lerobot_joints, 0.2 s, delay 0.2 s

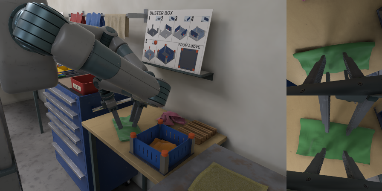R joints 58 7 -101 110 41 -98 123, 434 47 882, 28 -9 -96, -30 -96 0, 53. L joints 82 8 -122 84 -79 66 -126, 508 24 881, -28 8 -96, -29 -96 0, 54. Torso joints 878. Base. Camera -32 -847 1428, 54 77 -36, 82 -57 1
{"right_j1.pos": 57.7, "right_j2.pos": 6.9, "right_j3.pos": -100.8, "right_j4.pos": 110.2, "right_j5.pos": 40.5, "right_j6.pos": -98.2, "right_j7.pos": 123.2, "right_grip.pos": 41, "left_j1.pos": 82.3, "left_j2.pos": 8.0, "left_j3.pos": -121.7, "left_j4.pos": 83.6, "left_j5.pos": -78.7, "left_j6.pos": 65.6, "left_j7.pos": -125.5, "left_grip.pos": 42, "t1.pos": 877.5, "forward.pos": 0.0, "left.pos": 0.0, "turn_left.pos": 0.0}

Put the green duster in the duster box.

{"right_j1.pos": 56.5, "right_j2.pos": 7.1, "right_j3.pos": -101.7, "right_j4.pos": 108.6, "right_j5.pos": 38.9, "right_j6.pos": -96.7, "right_j7.pos": 122.6, "right_grip.pos": 41, "left_j1.pos": 80.8, "left_j2.pos": 7.5, "left_j3.pos": -122.1, "left_j4.pos": 81.9, "left_j5.pos": -79.5, "left_j6.pos": 64.9, "left_j7.pos": -126.2, "left_grip.pos": 42, "t1.pos": 877.5, "forward.pos": -0.2, "left.pos": 0.1, "turn_left.pos": 0.0}
